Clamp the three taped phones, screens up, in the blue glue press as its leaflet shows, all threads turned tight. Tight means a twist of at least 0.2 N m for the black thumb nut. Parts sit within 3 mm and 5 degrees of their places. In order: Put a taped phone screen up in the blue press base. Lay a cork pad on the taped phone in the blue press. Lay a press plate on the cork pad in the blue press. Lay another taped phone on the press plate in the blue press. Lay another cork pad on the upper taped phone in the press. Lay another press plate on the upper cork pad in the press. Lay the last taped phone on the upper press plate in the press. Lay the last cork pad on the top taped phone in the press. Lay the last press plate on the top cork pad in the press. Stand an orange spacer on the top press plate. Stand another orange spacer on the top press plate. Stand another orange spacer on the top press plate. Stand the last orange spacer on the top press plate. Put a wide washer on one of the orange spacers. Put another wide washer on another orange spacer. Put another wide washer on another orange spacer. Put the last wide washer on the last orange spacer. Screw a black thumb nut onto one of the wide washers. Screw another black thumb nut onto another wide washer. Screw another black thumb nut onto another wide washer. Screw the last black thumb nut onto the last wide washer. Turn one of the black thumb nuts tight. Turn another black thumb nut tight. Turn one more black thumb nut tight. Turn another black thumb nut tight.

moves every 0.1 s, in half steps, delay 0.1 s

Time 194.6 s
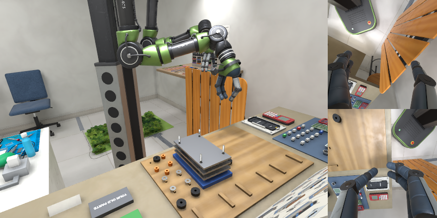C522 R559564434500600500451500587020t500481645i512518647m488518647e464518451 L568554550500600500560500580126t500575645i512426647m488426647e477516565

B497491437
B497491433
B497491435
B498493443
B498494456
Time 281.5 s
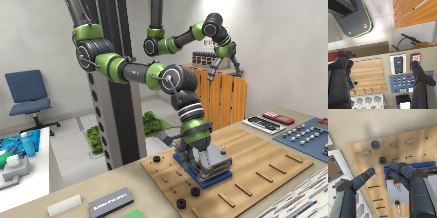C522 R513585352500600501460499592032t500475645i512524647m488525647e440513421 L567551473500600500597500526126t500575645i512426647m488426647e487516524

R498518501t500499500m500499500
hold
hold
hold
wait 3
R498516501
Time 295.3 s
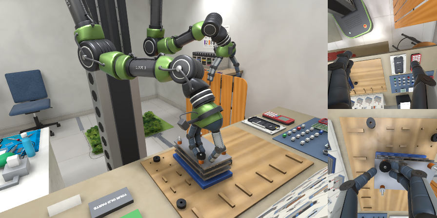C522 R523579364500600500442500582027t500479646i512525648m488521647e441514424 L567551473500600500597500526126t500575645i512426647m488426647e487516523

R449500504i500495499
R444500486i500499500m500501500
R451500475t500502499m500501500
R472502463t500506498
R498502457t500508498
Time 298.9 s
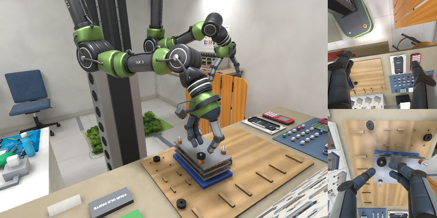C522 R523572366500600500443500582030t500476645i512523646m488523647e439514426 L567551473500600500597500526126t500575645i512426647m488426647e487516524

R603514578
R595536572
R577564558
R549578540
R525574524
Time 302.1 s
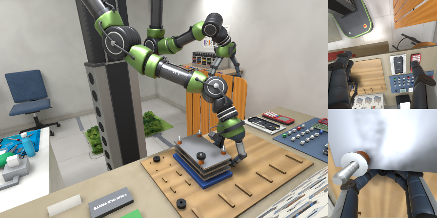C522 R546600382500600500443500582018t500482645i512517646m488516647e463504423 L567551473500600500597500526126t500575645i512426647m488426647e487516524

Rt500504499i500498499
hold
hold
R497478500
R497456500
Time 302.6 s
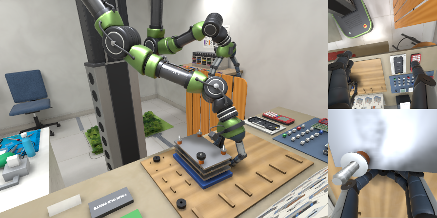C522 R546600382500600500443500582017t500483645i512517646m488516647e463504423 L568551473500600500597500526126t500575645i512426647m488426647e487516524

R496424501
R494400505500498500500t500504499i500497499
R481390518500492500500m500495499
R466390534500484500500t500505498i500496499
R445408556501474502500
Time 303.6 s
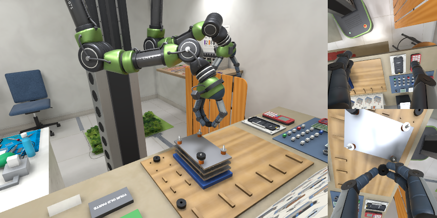C522 R531571397500600499425501566016t500483645i512517646m488516647e436516433 L567551473500600500597500526126t500575645i512426647m488426647e487516524

R475510523
R488508510
R495502504
hold
hold
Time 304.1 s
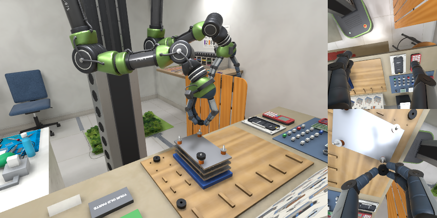C522 R527572401500600500420500560016t500483645i512517646m488516647e430517435 L568551473500600500597500526126t500575645i512426647m488426647e487516523

hold
hold
hold
hold
R495500494500500497500
R490502488
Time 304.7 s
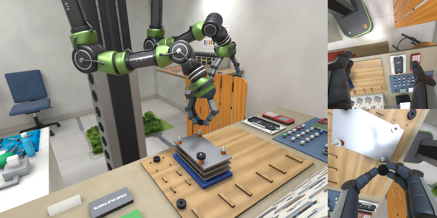C522 R527572401500600500420500560016t500483645i512517646m488516647e430517435 L567551473500600500597500526126t500575645i512426647m488426647e487516523

R487504487499500496500
R488506489
R492510494
R496514498
R497518500
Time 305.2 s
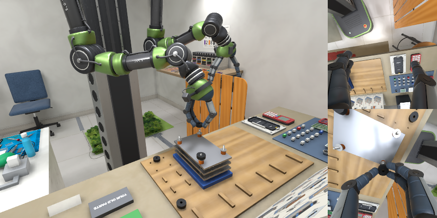C522 R525573399502600500420501560016t500483645i512517646m488516647e428517436 L567551473500600500597500526126t500575645i512426647m488426647e487516523

R498518501
hold
R498506501
hold
hold
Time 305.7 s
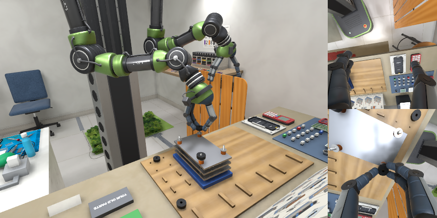C522 R525576399502600500420501560016t500483645i512517646m488516647e428517436 L567551473500600500597500526126t500575645i512426647m488426647e487516523

hold
R498506501
R498514501t500504499i500497499m500497499
Rt500501500i500499500m500499500
R497508500t500499500i500501500m500501500
Rt500498500i500502500m500502500
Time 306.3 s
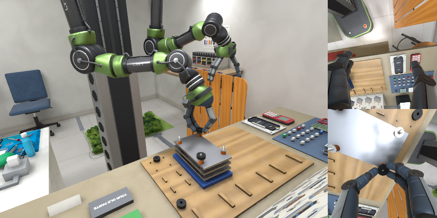C522 R525578399501600500420501560017t500482646i512517646m488516647e428517436 L567551473500600500597500526126t500575645i512426647m488426647e487516523

Rt500498500i500503500m500503500
hold
Ri500501500
Rt500499500i500499500m500502500
Ri500499500m500501500
R497500503
R493500504500500503500
R481500505i500501501
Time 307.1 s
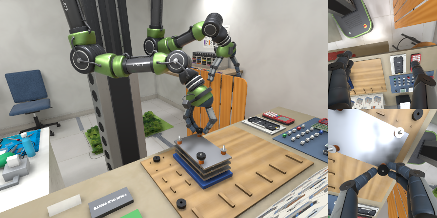C522 R525579399502600500420501560023t500479646i512519646m488520647e428517436 L567551473500600500597500526126t500575645i512426647m488426647e487516523

R468500503
R461500488
R460502468t500503499
R482502453t500506498i500500499
R510500453t500505498
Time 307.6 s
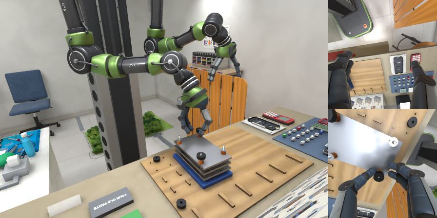C522 R520579397500600500420500560025t500477646i512520647m488520647e424517437 L568551473500600500597500526126t500575645i512426647m488426647e487516524

R536498481t500501500
R548498515
R548500551
R543498571
R522498565m500490498
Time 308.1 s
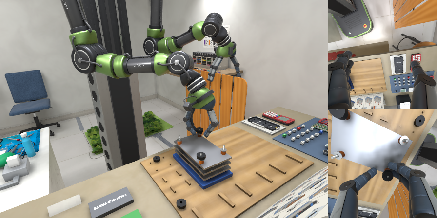C522 R526579396500600500420500560028t500479646i512520646m488528648e430517434 L567551472500600500597500526126t500575645i512426647m488426647e487516523

R496496545m500491498
R466500512i500494499m500497499
R446500482i500496500m500500499
R443500462i500498500m500501500
R450500448
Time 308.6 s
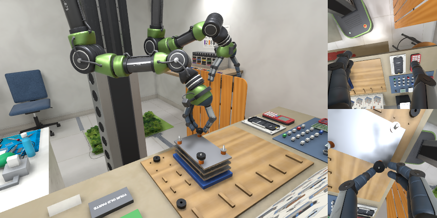C522 R524578401501600500420501560027t500475647i512520646m488519646e427517436 L568552473500600500597500526126t500575645i512426647m488426647e487516523

R475502445
R508500450t500507498i500501500
R535498479t500502499
R550498516
R550500552t500499500
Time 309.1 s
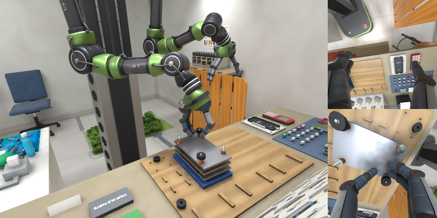C522 R522579392500600500420500560022t500480645i512520647m488520646e427517435 L567551473500600500597500526126t500575645i512426647m488426647e487516524

R544498570
R521498563m500490498
R493496545m500492498
R465500511i500493499m500498500
R446500482i500496499
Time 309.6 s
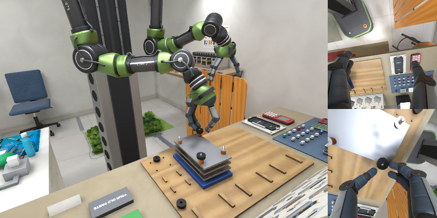C522 R527579403500600500420500560024t500479645i512522647m488519646e430517435 L567551473500600500597500526126t500575645i512426647m488426647e487516523

R444500461i500498500
R451502450
R475502445t500507499i500501500
R508500450t500507499
R535498479t500502500
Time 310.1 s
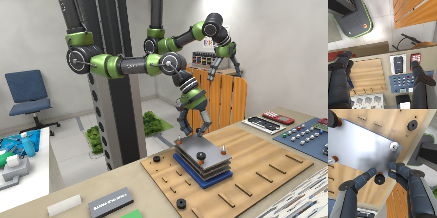C522 R519579395500600500420500560023t500479646i512519647m488520647e424517436 L567551473500600500597500526126t500575645i512426647m488426647e487516524

R550498516
R550498552t500499500
R544498570t500499500
R522498565m500490498
R496498545i500497500m500491498
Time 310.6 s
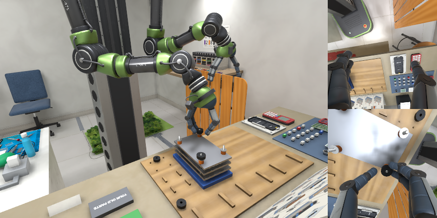C522 R527579399500600500420500560027t500480645i512525647m488523648e431517435 L567551473500600500597500526126t500575645i512426647m488426647e487516523

R479500509i500494499m500498499
R473500480
R480500473m500501500
hold
hold
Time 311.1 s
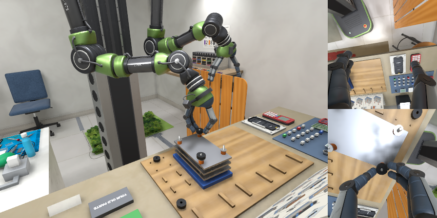C522 R525579400500600500420500560023t500479646i512520646m488519646e428517436 L568551473500600500597500526126t500575645i512426647m488426647e487516523

hold
hold
R483498504
R468498503
R460498489
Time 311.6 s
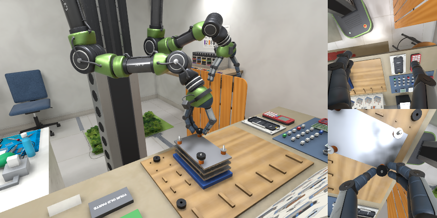C522 R524579399500600500420500560024t500478646i512519646m488519646e428517436 L568551473500600500597500526126t500575645i512426647m488426647e487516523

R462500469
R483500454t500506498
R510500453t500505498
R537500479t500501500
R548500515
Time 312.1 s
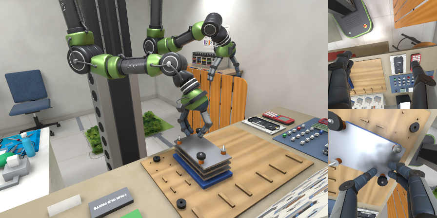C522 R520579393500600500420500560022t500480645i512519646m488519646e425517436 L567551473500600500597500526126t500575645i512426647m488426647e487516524

R549498550
R543496571m500498500
R522496565m500490498
R494498546i500498500m500491498
R466500512m500497500
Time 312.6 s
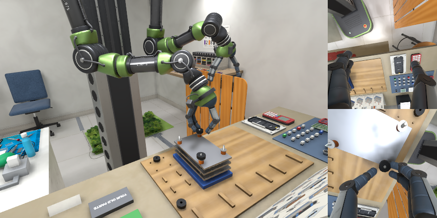C522 R528579402500600500420500560026t500479646i512524647m488520647e431517435 L567551473500600500597500526126t500575645i512426647m488426647e487516523

R446500482i500497499m500500501
R444500461
R450500448m500501500
R475502445501500502500t500507498
R508498450t500507498i500501500
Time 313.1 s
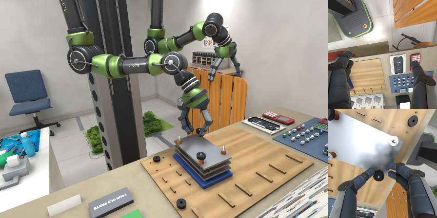C522 R520579397500600500420500560025t500477646i512519646m488519647e424517437 L568551473500600500597500526126t500575645i512426647m488426647e487516524

R537498479t500502500
R550498516
R550500552t500499501
R543498571t500499500
R521498563m500491498
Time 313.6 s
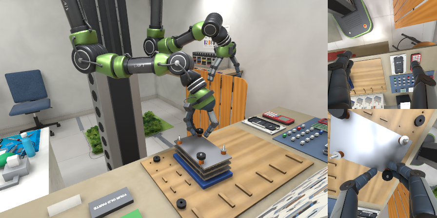C522 R526579396499600500420499560027t500480646i512520646m488528648e430517434 L567551472500600500597500526126t500575645i512426647m488426647e487516523

R493498545i500498500m500491498
R467498514i500494499m500497499
R450500490
R452500470i500499500m500501500
R462502464
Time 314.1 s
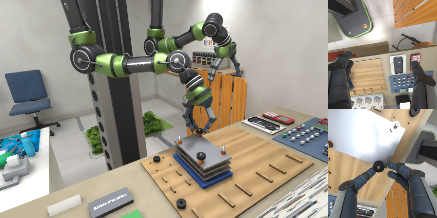C522 R524579402501600500420500560027t500475646i512520646m488519646e427517436 L568552473500600500597500526126t500575645i512426647m488426647e487516523

R486502457t500507498
R512500459t500509498
R533498478
R538498502t500501500
R534498529t500499500m500498500
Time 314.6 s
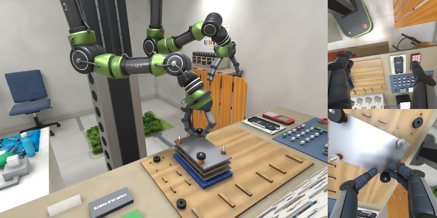C522 R524579394500600500420500560024t500481645i512520647m488524647e428517435 L567551473500600500597500526126t500575645i512426647m488426647e487516524

R527498542m500493499
R507500543m500490498
R487498534m500490498
R468498518i500496499m500496499
R457498499i500496499m500500501
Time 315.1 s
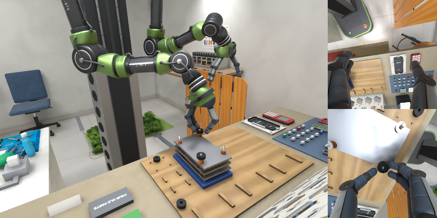C522 R526579401500600500420500560023t500480645i512522647m488518646e430517435 L568551473500600500597500526126t500575645i512426647m488426647e487516523

R459500482i500499500m500502501
R465502470
R488502461t500507499m500501500
R512502459t500509499
R533498478
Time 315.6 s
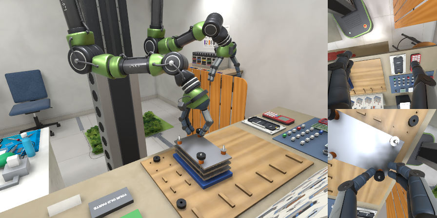C522 R521580397500600500420500560025t500478646i512520647m488519647e425517436 L568551473500600500597500526126t500575645i512426647m488426647e487516524

R537498503t500501500
R534498529t500499500
R527498542t500498500m500492498
R504498530m500490498
R484498516m500490497
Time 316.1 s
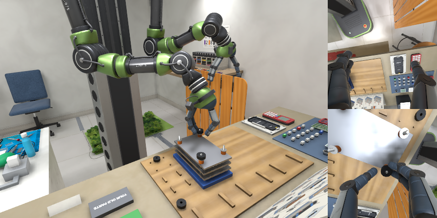C522 R527580398499600500420499560026t500480645i512523648m488523647e431517435 L567551473500600500597500526126t500575645i512426647m488426647e487516523

R480498504i500495498m500497499
R483498501m500501500
hold
Ri500500501
Ri500501501
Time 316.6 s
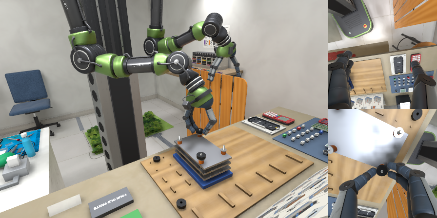C522 R525579399500600500420500560024t500479646i512520647m488519646e428517436 L568551473500600500597500526126t500575645i512426647m488426647e487516524

hold
R497500500500502500500i500495500m500496501
R497502500500504500500
R496502501500506500500i500495500m500495500
Rt500504499i500498499m500498499
Rt500514495i500492496m500492496
R498500501t500517493i500490495m500490495
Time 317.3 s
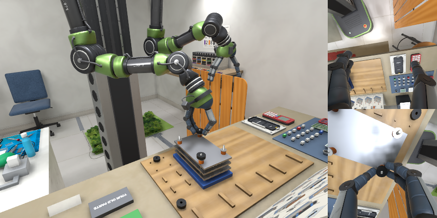C522 R524580399500600500421500562019t500479645i512514646m488516647e428517436 L567551473500600500597500526126t500575645i512426647m488426647e487516523

R498500501500522500500t500517493i500491496m500490496
R497500503500562500500t500519492i500490496m500488495
R495498504500600500500t500520491i500488495m500486494
R497498503500624500500t500523489i500486494m500484493
R497498503498634501500t500525487i500485493m500482492
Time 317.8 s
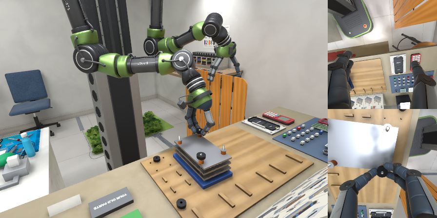C522 R524580399500600501447499585014t500482644i512512645m488514645e431517435 L567551473500600500597500526126t500575645i512426647m488426647e487516524

R497498503498636501500
R497498503498636501500t500524488
R497498503498636501500
R496496501498636501500
R497496500498636501500
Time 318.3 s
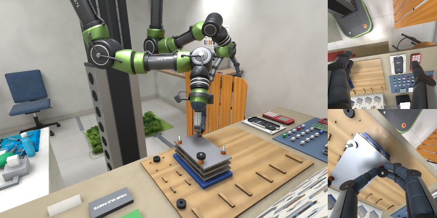C522 R524580399501600501537499593013t500483644i512512645m488514645e445513433 L567551473500600500597500526126t500575645i512426647m488426647e487516524

R497496500500612503500t500513495i500492497m500491497
Rt500499500i500499500m500499500
R497496500500528503500t500498500i500501500m500501500
Rt500497500i500502500m500502500
R497498500500480500500t500497500i500503500m500503500
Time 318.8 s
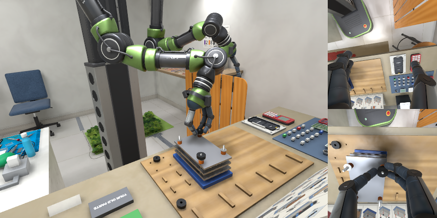C522 R524580400500600500582500557018t500480644i512513645m488517646e456509430 L568551473500600500597500526126t500575645i512426647m488426647e487516524

R497500500500444500500t500494500i500510500m500507499
R497500500500412500500t500494501i500512501m500509500
R497500500500392500500t500496501m500507500
R497498500499386498500t500498501i500505501m500504501
R496498501499384498500
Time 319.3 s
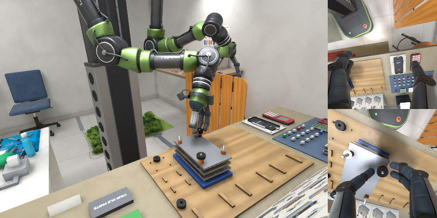C522 R525580399500600501547499588034t500474645i512525646m488525646e450511432 L568551473500600500597500526126t500575645i512426647m488426647e487516524

R496498501499384498500
R496498501499384498500
R497498500499404498500
R499498498499438498500
hold
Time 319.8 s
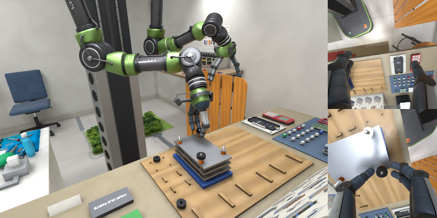C522 R524580399499600500472499596036t500473645i512526646m488526647e437516435 L567551473500600500597500526126t500575645i512426647m488426647e487516523

hold
hold
hold
R497498503499504498500t500503500i500496500m500496500
R496498501500506500500t500511500i500489500m500488500
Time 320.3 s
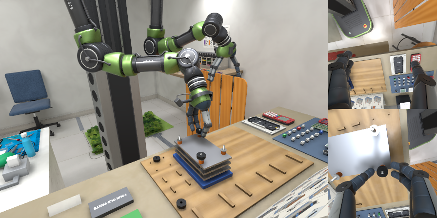C522 R525580399500600500465500594036t500473645i512526646m488526647e435516435 L568551473500600500597500526126t500575645i512426647m488426647e487516523

Ri500488500m500488500
Rt500506499i500495499m500495499
R498500501t500513494i500492496m500492496
R497500503500506500500t500522488i500486493m500485492
R497500503500536500500t500524487i500485493m500483492
